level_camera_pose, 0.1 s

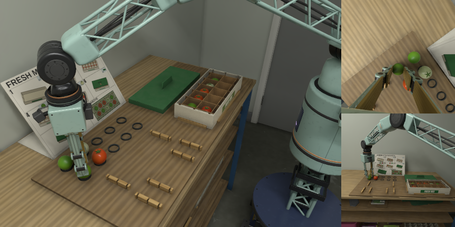R -271 625 613, 0 100 0, -28 0 96, 41. Base. Camera 695, 0 58 82, 100 -1 0
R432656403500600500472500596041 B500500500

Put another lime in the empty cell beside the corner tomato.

R432656403500600500472500596030
